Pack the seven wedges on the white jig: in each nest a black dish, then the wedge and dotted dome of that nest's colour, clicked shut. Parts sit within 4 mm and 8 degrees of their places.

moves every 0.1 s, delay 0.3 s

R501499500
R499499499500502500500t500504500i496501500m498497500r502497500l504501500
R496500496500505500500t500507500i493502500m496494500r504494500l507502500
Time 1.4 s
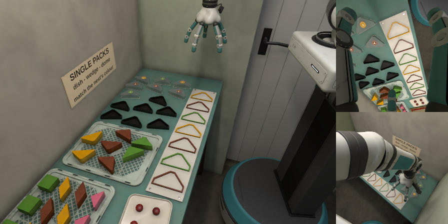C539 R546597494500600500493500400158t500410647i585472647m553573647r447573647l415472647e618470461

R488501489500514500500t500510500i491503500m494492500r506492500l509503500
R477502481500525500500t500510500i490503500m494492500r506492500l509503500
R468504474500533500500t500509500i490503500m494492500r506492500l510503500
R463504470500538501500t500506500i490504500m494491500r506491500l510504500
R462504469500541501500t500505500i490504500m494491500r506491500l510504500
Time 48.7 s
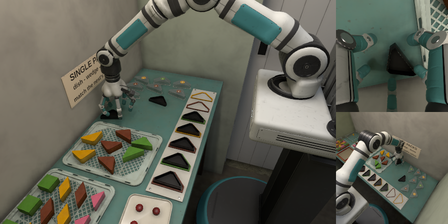C539 R446656449501600500400501500085t500449647i548485646m530541646r470541646l452485647e529537429

hold
hold
R501502500
R501506500
R501509500
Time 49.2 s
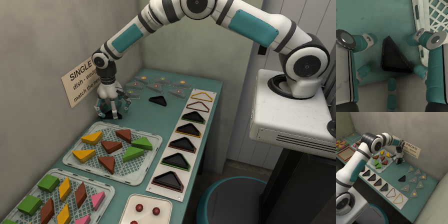C539 R444657449500600500400500500085t500449647i548485646m530541646r470541646l452485647e528539429

R501508501
R502507501
R502505501t500502500i499500500m499499500r501499500l502500500
Rt500505500i495501500m497496500r503496500l505502500
Rt500509500i492502500m495493500r505493500l508503500
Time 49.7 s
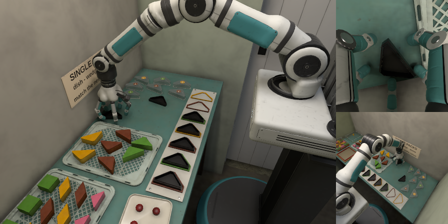C539 R444661449500600500400500500085t500449647i548485646m530541646r470541646l452485647e527541429

Rt500510500i490503500m493491500r506491500l510503500
Rt500511500i489504500m493491500r507490500l511503500
Rt500511500i489504500m493491500r507490500l512504500
Rt500512500i489504500m499499500r503496500l511504500
Rt500502499i499500500m497497499r502498499l503502499
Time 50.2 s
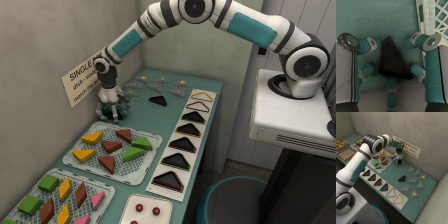C539 R444662449500600500400500500067t500459647i540487646m525534647r475534647l460487647e527542430

Rt500504497i497500498m493492496r505493496l507504496
Rt500504496i494501496m490488495r507490495l509504495
R501498500i494501497m491490495r506491496l508504496
R501493500m491492496r506493497l508505497
R502486500m491493497
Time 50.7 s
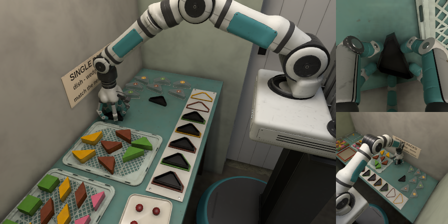C539 R444662449500600500400500500060t500464647i533490646m524531647r478530647l466488647e527542430

R502479501l508506497
R503476501t500505499i495501499
R511478503
R522483504
R537490507
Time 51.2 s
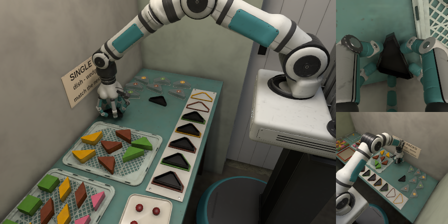C539 R444656449500600500400500500059t500464646i533490645m524531646r478530646l466487646e528538429

R551496510
R560499512
R563499512
R564499512
R565499512500501499500
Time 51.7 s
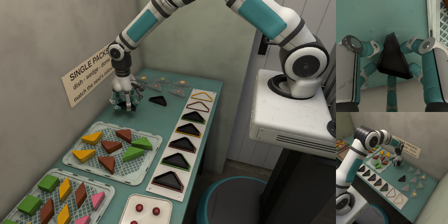C539 R463650452499600500400499500059t500464646i533490646m524531646r478530646l466488646e537524430

R565500512
R565500512m490494497l507507497
R564499512
R564499512
R564502512
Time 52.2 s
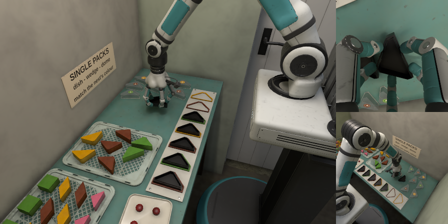C539 R501650459499600500400499501059t500464646i533490646m524531646r478530646l466488646e557506434

R562505512
R553508510
R543509508
R528508505
R514506503
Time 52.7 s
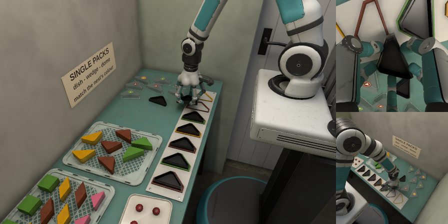C539 R533652465499600500400499501059t500464646i533490646m524531647r478530646l465488646e571499437

R505503501
hold
hold
R501500500500501500500
hold
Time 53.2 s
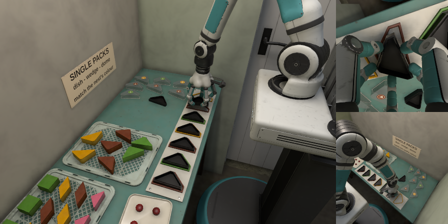C539 R541655467500600500400500501059t500464646i533490646m524531647r478530646l465488646e572499440

R502502499500505500500
R502505498500509500500
R502507499500508500500
R502508500500505500500
R501508500
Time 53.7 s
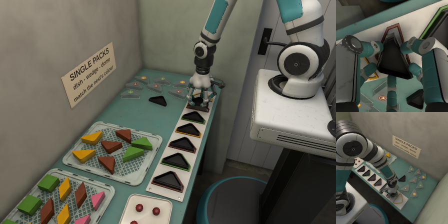C539 R541656467500600500400500506059t500464646i533490646m524531647r478530646l465488646e572500440

R501506500t500504499i496500499m489494497r507493497l507507497
R501503500
Rt500503499i497500499m492495497r505495498l505505498
R501500500t500501499i499500499m497498499r502498499l502502499
Rt500499500i501500500m501500500r500501500l500499500
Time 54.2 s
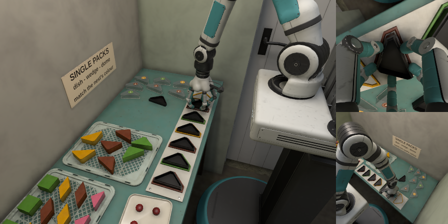C539 R541660467500600500401500512059t500464646i533490646m524531647r478530646l465488646e569502443

Rl499500500
R501500499t500499500m501501500r500501500l499500500
Rt500499500i501499500r500501500
Rt500497500i503499500m502503500r498503500l497500500
Rt500496500i504498500m502504500r498504500l496499500
Rt500497500i503499500m503505500r498504500l497499500
Rr499501500
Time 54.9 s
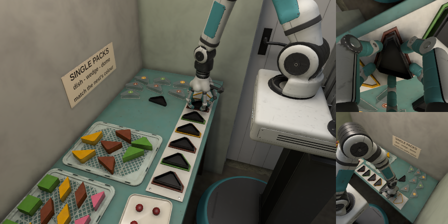C539 R542660466500600500401500512063t500462646i534490646m525532646r477531646l464487647e569502443

Rm502504501r500499500
Ri502499500m500501501
R501498500t500499500m498498500l499500500
R501494500i502499501r500501500
R501490500r500501500
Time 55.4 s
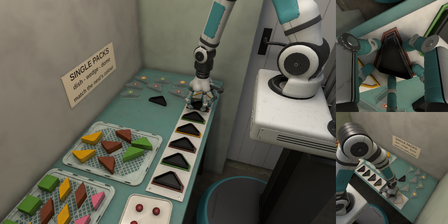C539 R542661466500600500401500512072t500459646i538488646m528537647r475534646l460486647e569503443

R501486500m499499500
R499483501t500498500i502499500m500501500r499502500l498500500
R492484503500501501500t500497500i503499500
R483488505l498500500
R469493508500501500500
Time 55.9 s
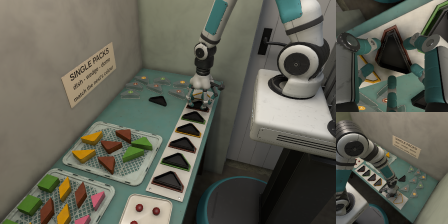C539 R541655466500600500401500512071t500457646i540487647m526535647r475535646l459486647e573499440

R457498512500502500500
R450500514500502500500
R447500514500502500500
R446502514500502500500
R448505514500502501500
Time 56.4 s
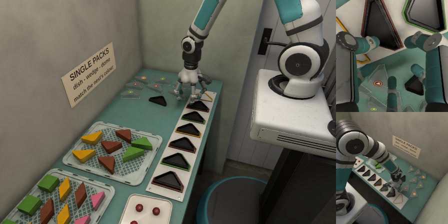C539 R523652471500600500401500515074t500455646i543486647m526536647r474536646l457486647e566503440

R455508512500502501500
R464509510500502501500
R478508506
R490506503
R497503501
